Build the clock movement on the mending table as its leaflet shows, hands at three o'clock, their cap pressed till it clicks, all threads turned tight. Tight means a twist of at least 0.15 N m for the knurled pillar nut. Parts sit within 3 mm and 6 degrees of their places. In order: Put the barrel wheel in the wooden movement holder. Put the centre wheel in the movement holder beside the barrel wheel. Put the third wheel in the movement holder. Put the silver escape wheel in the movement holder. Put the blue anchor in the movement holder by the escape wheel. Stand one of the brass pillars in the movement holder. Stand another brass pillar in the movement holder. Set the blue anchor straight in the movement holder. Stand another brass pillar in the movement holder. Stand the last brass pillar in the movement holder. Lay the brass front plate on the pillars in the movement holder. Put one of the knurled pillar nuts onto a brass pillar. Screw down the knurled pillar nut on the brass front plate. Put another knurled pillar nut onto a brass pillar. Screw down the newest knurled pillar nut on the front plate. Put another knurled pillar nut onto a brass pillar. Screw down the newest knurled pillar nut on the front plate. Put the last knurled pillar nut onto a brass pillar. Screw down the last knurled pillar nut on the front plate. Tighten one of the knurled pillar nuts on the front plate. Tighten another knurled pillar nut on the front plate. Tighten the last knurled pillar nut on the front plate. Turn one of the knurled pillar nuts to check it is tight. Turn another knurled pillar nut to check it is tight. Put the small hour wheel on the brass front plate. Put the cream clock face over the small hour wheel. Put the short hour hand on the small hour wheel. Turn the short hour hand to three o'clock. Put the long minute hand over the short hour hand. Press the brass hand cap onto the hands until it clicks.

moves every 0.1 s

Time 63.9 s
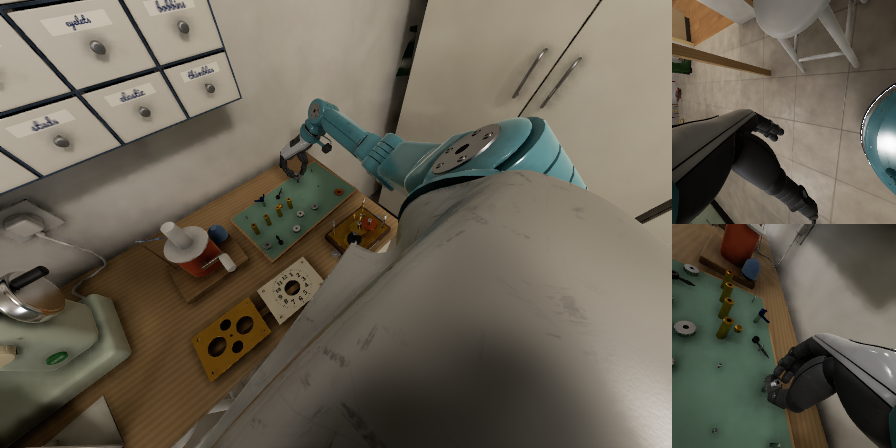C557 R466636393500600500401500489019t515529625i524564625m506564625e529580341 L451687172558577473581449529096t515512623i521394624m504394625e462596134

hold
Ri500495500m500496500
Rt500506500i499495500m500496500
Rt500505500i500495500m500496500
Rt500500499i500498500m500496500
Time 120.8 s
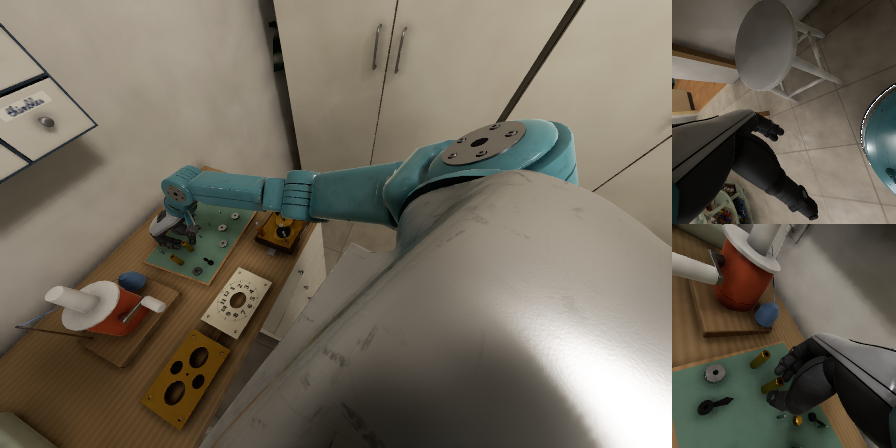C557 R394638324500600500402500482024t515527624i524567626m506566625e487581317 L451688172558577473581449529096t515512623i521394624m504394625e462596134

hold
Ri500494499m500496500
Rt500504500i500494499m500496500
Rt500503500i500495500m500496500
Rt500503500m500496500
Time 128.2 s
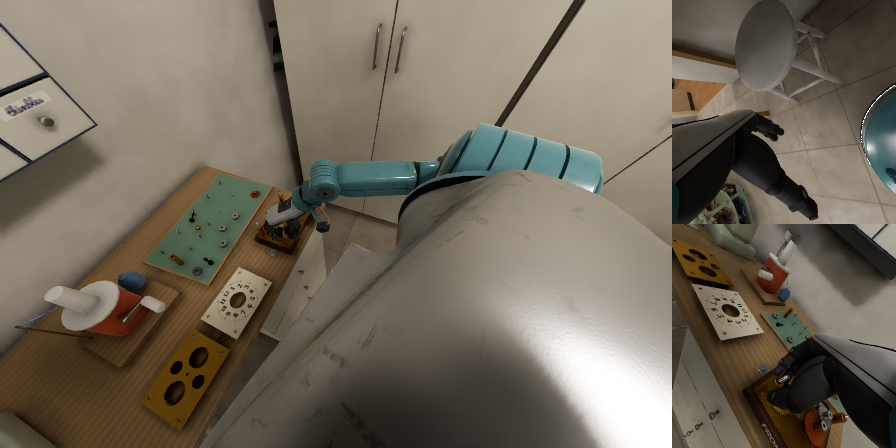C557 R465632328494600497400494499020t515529624i524565626m506564625e564581333 L451687172558577473581449529096t515512623i521394624m504394625e462596134

R498467500
R494456499
R487453497500500499500
R476457495
R465468493500500499500
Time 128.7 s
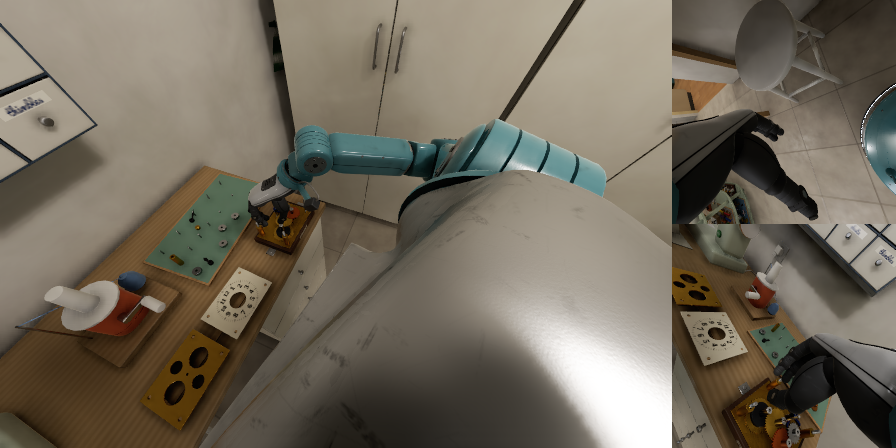C557 R461613327495600498400495499021t515529624i524565626m506565625e556578339 L451687172558577473581449529096t515512623i521394624m504394625e462596134

R455480492
R450491491501500499500
R448499490501500499500
R448504490501500499500
R449505490
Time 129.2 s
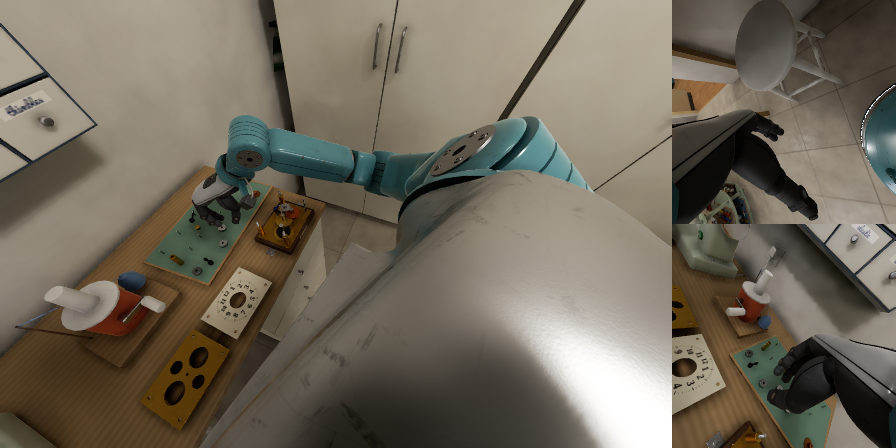C557 R434607321497600498400497499021t515529624i524565626m506565625e525585336 L451687172558577473581449529096t515512623i521394624m504394625e462596134

R449505490501500500500
R449505490501500499500
R448506490
R448507490
R451513491501500500500
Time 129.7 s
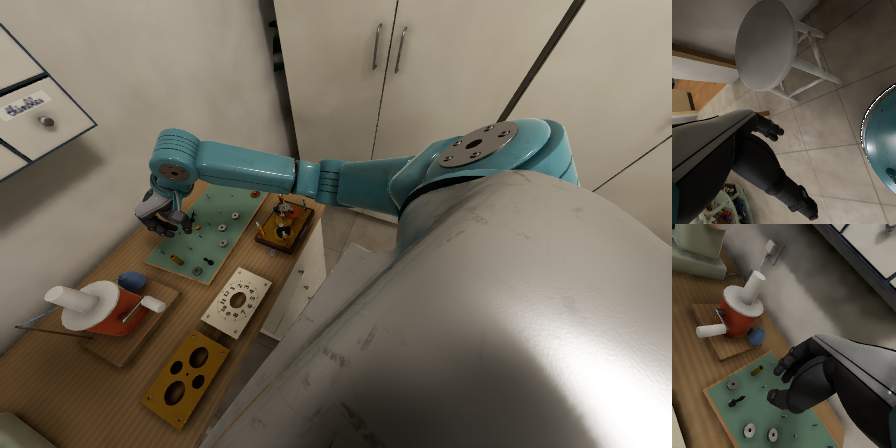C557 R410609316499600499400499499021t515529624i524565626m506565625e499583327 L451687172558577473581449529096t515512623i521394624m504394625e462596134

R455522492
R465531494500501500500
R477538497
R488537499
R495530500
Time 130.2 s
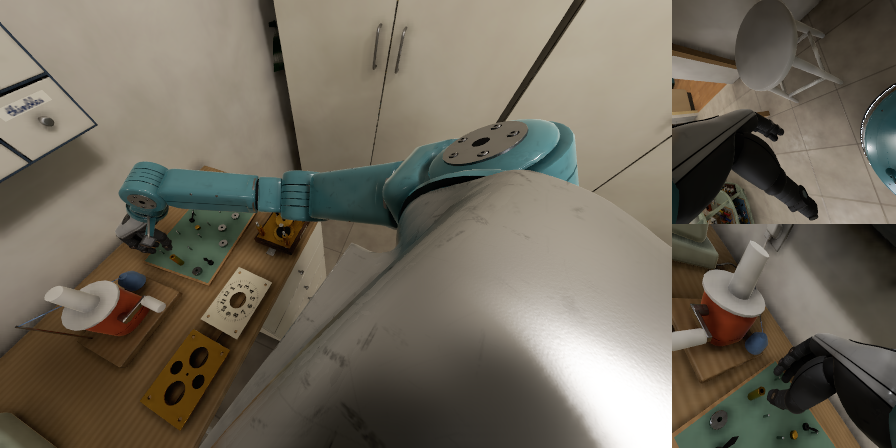C557 R391625313501600500400501499021t515529624i524565626m506565625e486581317 L451687172558577473581449529096t515512623i521394624m504394625e462596134

R499519500
hold
R501502501
hold
hold
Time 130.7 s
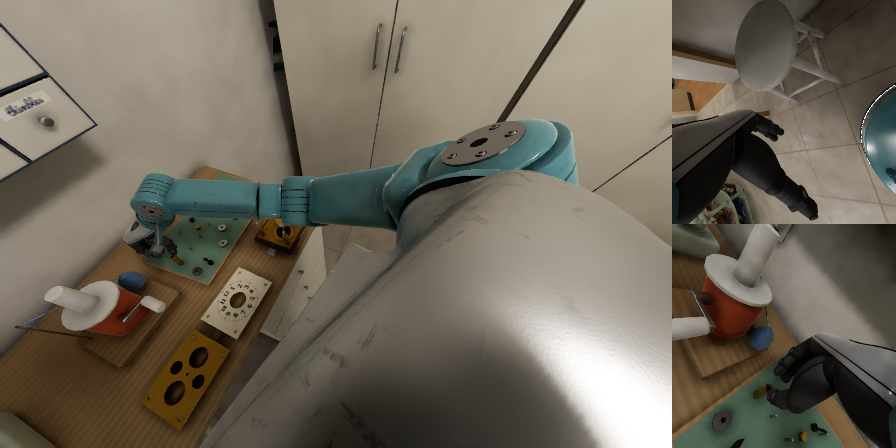C557 R391630313500600500400500499021t515529624i524565626m506565625e486582315 L451687172558577473581449529096t515512623i521394624m504394625e462596134

hold
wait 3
R500504500t500498500i500501499m500501500
R500509501501500500500
R501513500i500501500
R501513500m500501500
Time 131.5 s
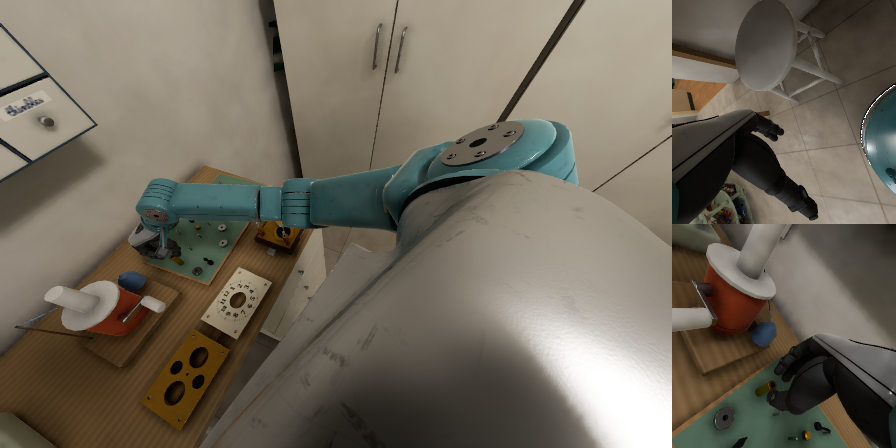C557 R391633313500600501400500499023t515527624i524566625m506566625e487583315 L451687172558577473581449529096t515512623i521394624m504394625e462596134

R500513500
R500512500
hold
R500502500
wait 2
Rt500505500i500494500m500495500
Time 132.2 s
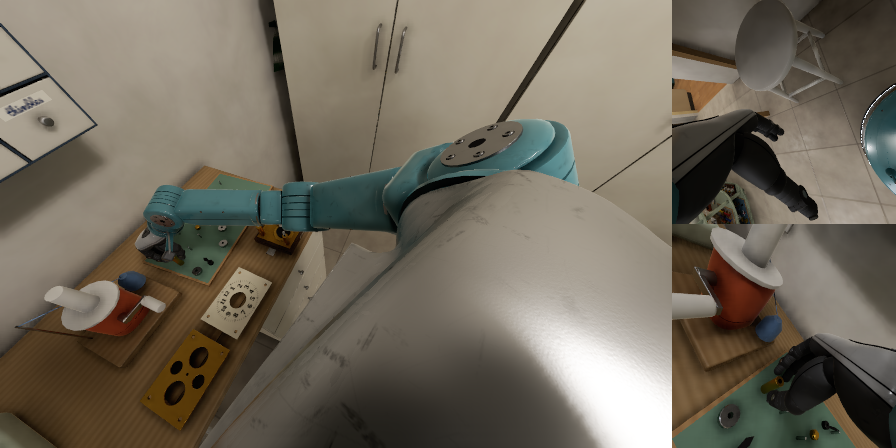C557 R391637313500600501400500499024t515527624i524566626m506567625e487584313 L451687172558577473581449529096t515512623i521394624m504394625e462596134

hold
Ri500494500
Rt500504500i500494500m500495500
Rt500503500i500494500m500495500
Rt500504500i500494499m500495500
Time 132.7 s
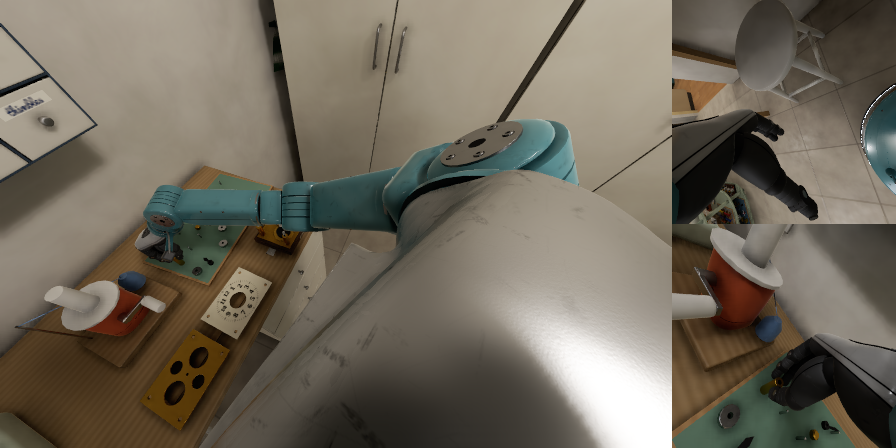C557 R391637313500600501400500499009t515533624i525558626m506558625e487584313 L451687172558577473581449529096t515512623i521394624m504394625e462596134

Rt500499500i499499499m500495500
Rm500495500
Rm500497500
Rt500506499i499496500m500499499
Rt501511498i499494499m500498498
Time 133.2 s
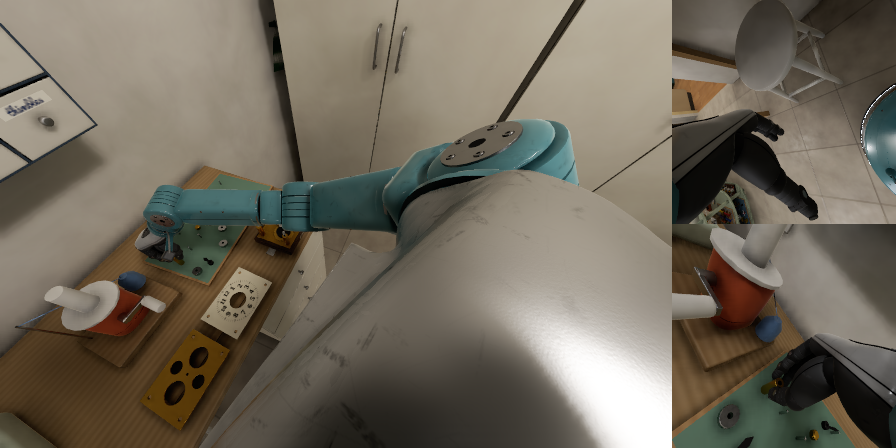C557 R391637313500600501400500499008t515532624i524557626m506555626e487584313 L451687172558577473581449529096t515512623i521394624m504394625e462596134

Rt501511497i499494498
Ri499493498m500496498
Rm500495498
hold
hold
